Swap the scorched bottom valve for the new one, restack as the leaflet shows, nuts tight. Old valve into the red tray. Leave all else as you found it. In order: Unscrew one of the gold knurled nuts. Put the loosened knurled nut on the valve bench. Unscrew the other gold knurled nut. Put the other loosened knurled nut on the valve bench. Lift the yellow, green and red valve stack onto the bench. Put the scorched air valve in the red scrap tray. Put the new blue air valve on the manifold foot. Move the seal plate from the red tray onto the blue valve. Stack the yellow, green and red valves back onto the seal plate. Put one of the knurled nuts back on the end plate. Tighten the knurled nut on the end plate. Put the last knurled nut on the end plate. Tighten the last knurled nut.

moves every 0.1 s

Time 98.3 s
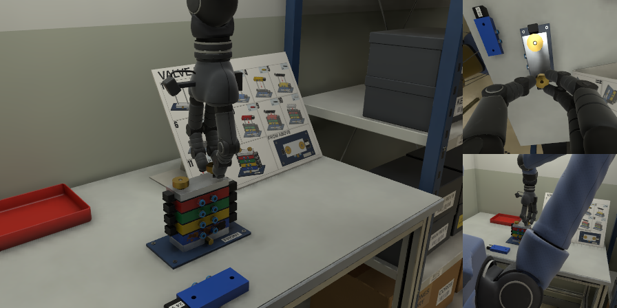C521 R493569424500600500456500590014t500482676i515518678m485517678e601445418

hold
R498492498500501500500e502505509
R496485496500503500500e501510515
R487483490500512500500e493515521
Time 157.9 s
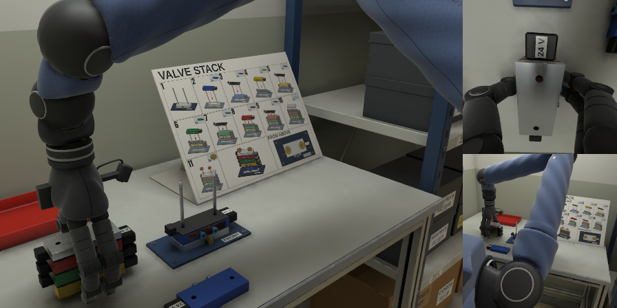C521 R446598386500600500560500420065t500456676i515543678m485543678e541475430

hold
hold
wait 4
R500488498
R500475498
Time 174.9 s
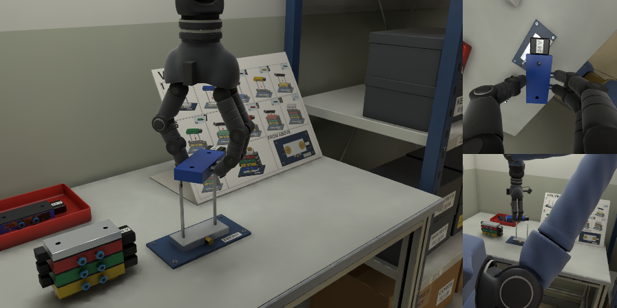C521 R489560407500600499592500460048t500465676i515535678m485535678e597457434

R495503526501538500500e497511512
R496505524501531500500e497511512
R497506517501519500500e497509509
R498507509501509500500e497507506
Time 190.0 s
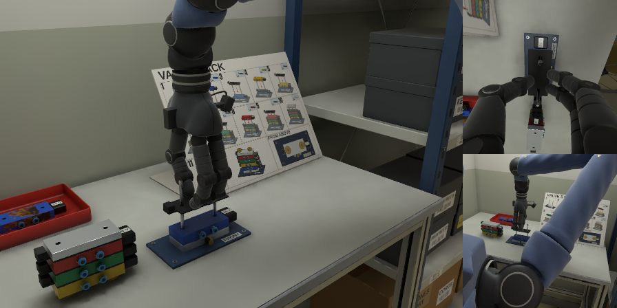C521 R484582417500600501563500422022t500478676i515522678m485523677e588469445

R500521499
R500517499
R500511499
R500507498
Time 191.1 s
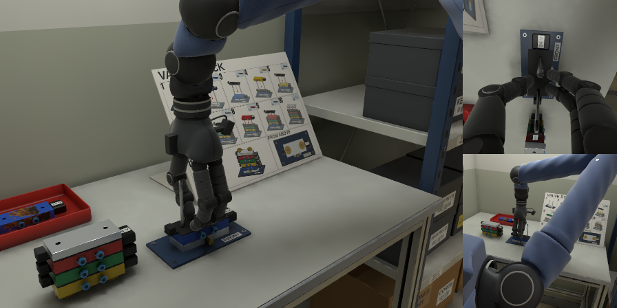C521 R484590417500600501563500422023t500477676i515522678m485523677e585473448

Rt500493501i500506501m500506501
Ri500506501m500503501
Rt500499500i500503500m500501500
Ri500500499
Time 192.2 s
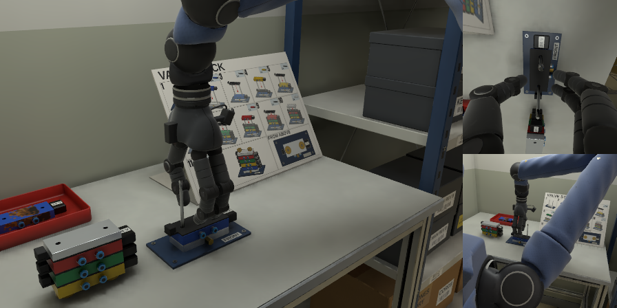C521 R484584417500600500563500422055t500461677i515538678m485538678e587471447

R495454494500501500500e507481483
R489452489e499480480
R482455483e489480478
R473465477500501499500e477483477
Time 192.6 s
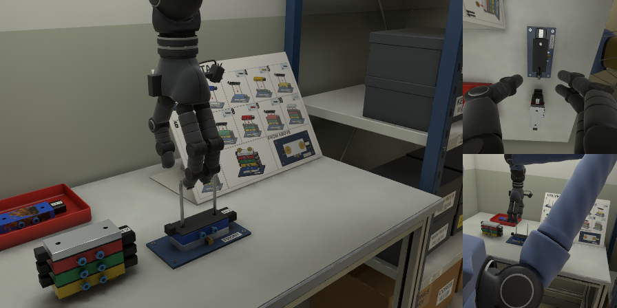C521 R478565412500600500562501421065t500455677i515543678m485543678e587462438

R466477471e467488478
R462491468500501500500e461494481
R461502467e458500485
R461510467500501500500e456505488
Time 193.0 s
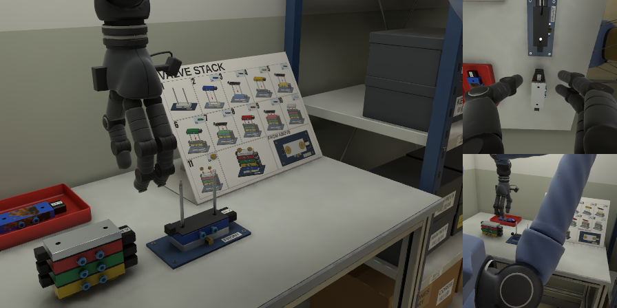C521 R462562399500600500561500421065t500455677i515543678m485543678e571458429

R463516468e456509489
R466518470e461511491
R471518475e467511493
R480514482
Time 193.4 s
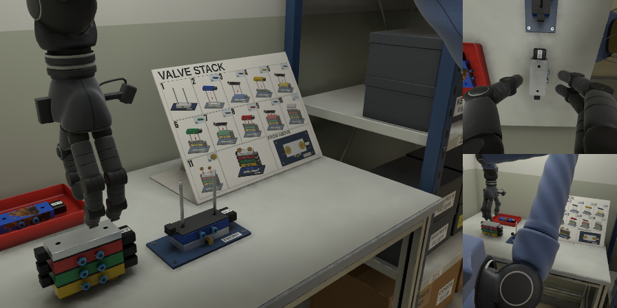C521 R448570388501600501560500420065t500455677i515543678m485543678e553461423

R488509488500501501500
R495504494
hold
hold
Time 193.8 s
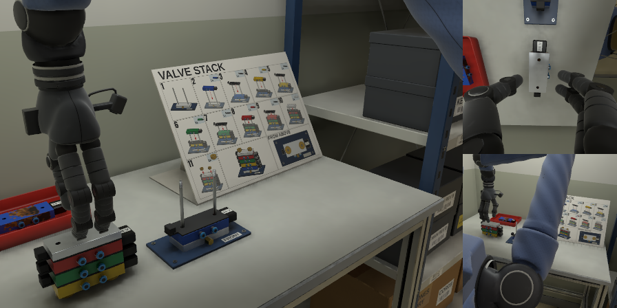C521 R446572386500600500560500420065t500455677i515543678m485543678e549463423

hold
hold
R500507499
R500517499
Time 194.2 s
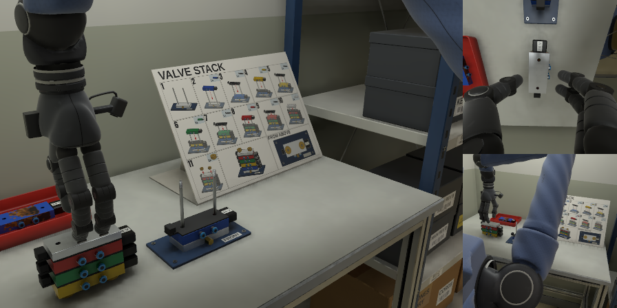C521 R446574386500600501560500420065t500455677i515543678m485543678e549464423

R500525499500499500500
R500529499
R500530499e491515511
R500530499e491515510
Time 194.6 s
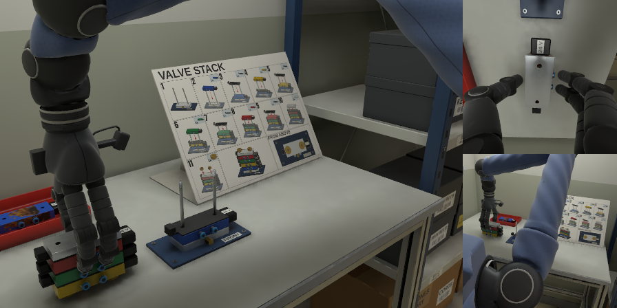C521 R446587386500600500560500420065t500455677i515543678m485543678e545470427

R500527498e492514509
R500525498e492515509
R500519499e494512508
R500512499e496508506
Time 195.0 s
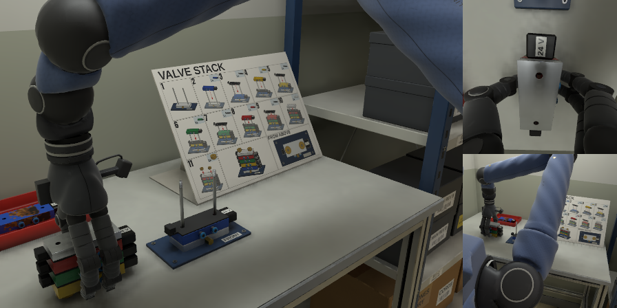C521 R446597386500600500560500420065t500455677i515543678m485543678e541475430

hold
hold
R500499499
hold
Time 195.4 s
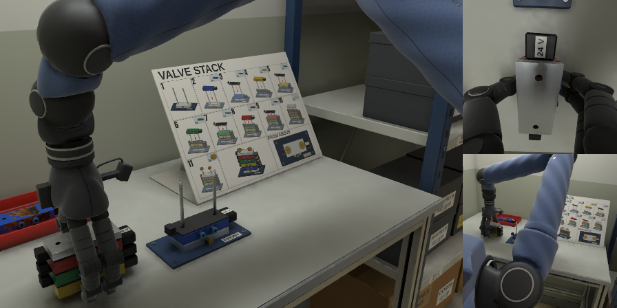C521 R446598386500600500560500420065t500455677i515543678m485543678e541475431

hold
hold
Rt500505500i500495500m500495500
hold
Rt500505500i500495500m500495500
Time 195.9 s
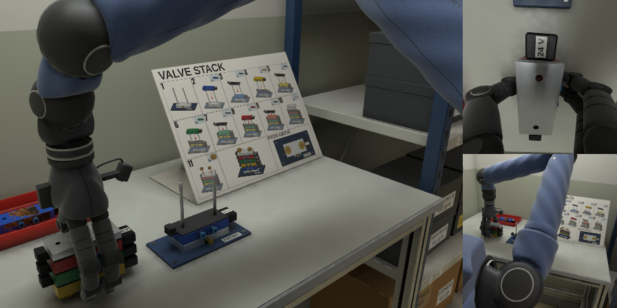C521 R446598386500600500560500420058t500459677i515540678m485539678e541475431

Rt500505500i500495500m500495500
Rt500505500i500495500m500495500
Rt500505500i500495500m500499500
Rt500505500i500500499
Rt500505499i500496499m500495499
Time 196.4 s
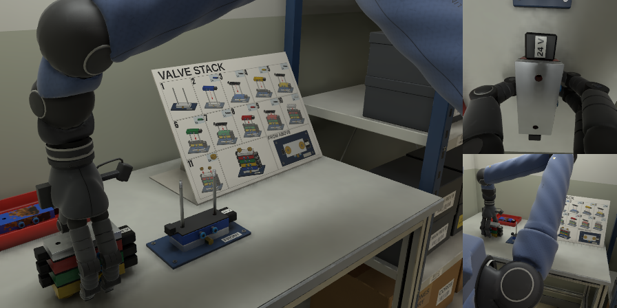C521 R446598386500600500560500420050t500464677i515537678m485537678e541475431

Rt500513496i500488497m500488497
Rt500521493i500481495m500481495
R501494498t500522492i500480495m500480495
R501487498t500523492i500480495m500480495
R501477499
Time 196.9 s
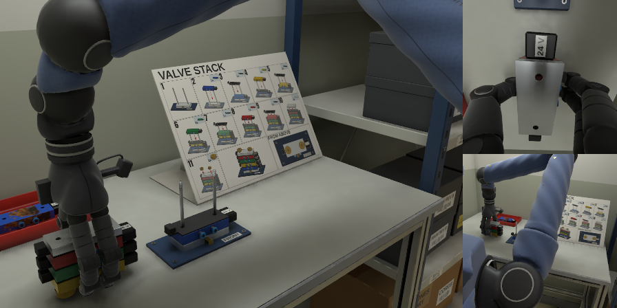C521 R446595386500600500560500420047t500466676i515535678m485535678e542475430

R501468500
R504459502500500500500e516482493
R508452505e522478492
R514451509500499500500e527478493
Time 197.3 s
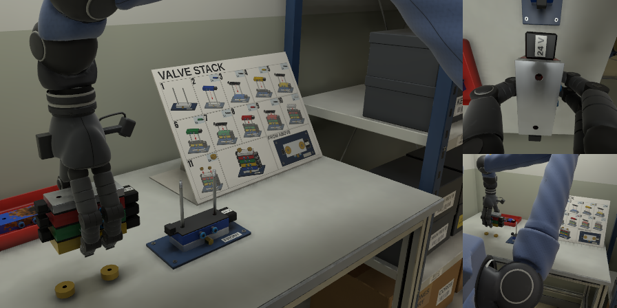C521 R448578388500600500560500420047t500466676i515535678m485535678e549467428

R519453513e531480496
R525459519e534483501
R531467523e538487505
R535476527501499499500e540492509
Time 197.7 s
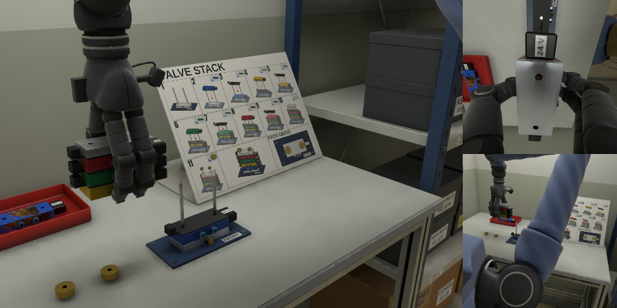C521 R460563397499600500561500421047t500466676i515535678m485535678e565460428

R538484529e541496512
R539491530e540499515
R539497530500499499500e540503516
R535502527e535506515
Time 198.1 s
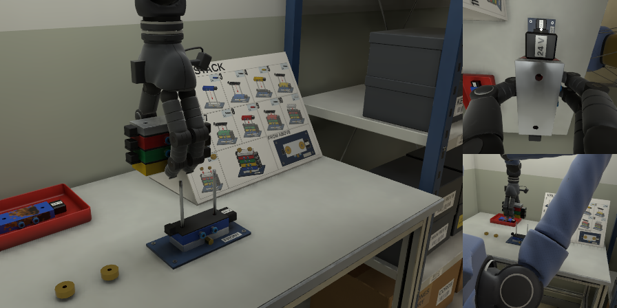C521 R477561411499600499562500422047t500466676i515535678m485535678e583459435

R530505523e529507513
R523506517e521506511
R516505511e513505508
R509505506e507504506
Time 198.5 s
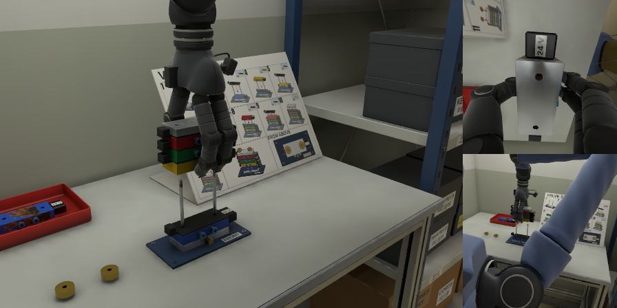C521 R486565418500600499563500422047t500466676i515535678m485535678e594462439

R504505501e501504504
R501503499e498503503
Re499502502
hold
R500497498
hold
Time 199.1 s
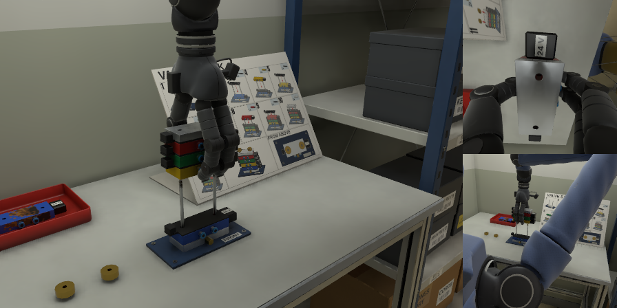C521 R486567418500600500563500422047t500466676i515535678m485535678e594463441

hold
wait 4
R500499498501500500500
R500502498502500499500
R500503498502499499500
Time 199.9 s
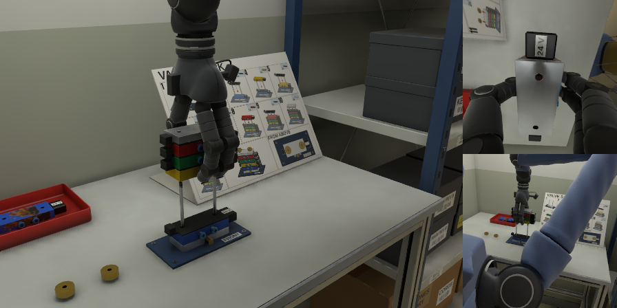C521 R486568418500600501563500422047t500466676i515535678m485535678e593463440

R499503498502499499500
R500503498
R500503498
R500501499
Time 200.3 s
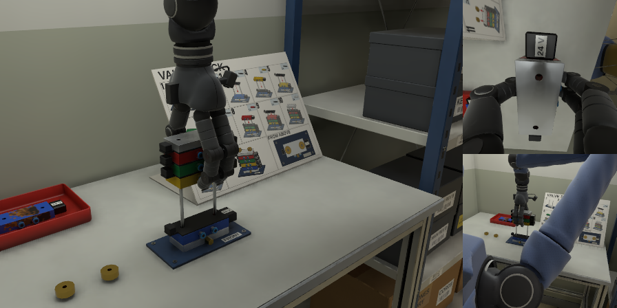C521 R486570418501600502563501423047t500466676i515535678m485535678e591463440

hold
hold
hold
hold
R500504499
